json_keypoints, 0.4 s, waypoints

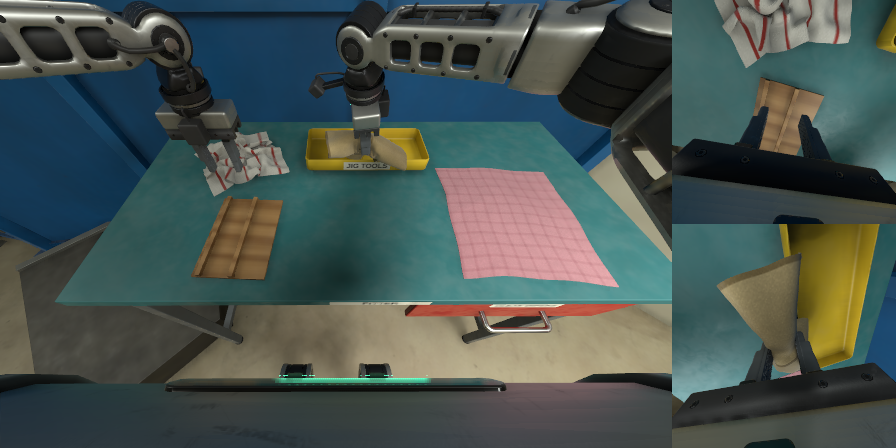R 555 -66 987, 20 -13 -97, 98 3 20, 30. L 476 228 991, -1 0 -100, 1 -100 0, 43. Base. Head 0 55. Camera 113 0 1298, 57 0 -82, 0 -100 0
{"right": {"points": [530.3, -50.3, 1103.4, 530.4, -66.9, 982.0, 579.4, -65.3, 992.1]}, "left": {"points": [476.7, 228.1, 1111.0, 476.1, 196.2, 991.1, 475.6, 259.1, 990.9]}, "base": [0.0, 0.0, 0.000], "head": [-0.002, 0.960]}

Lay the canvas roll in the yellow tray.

{"right": {"points": [585.0, -71.8, 1095.6, 619.6, -90.2, 980.4, 655.5, -87.1, 997.7]}, "left": {"points": [476.2, 227.8, 1111.0, 475.7, 195.9, 991.1, 475.1, 258.8, 990.9]}, "base": [0.0, 0.0, -0.001]}
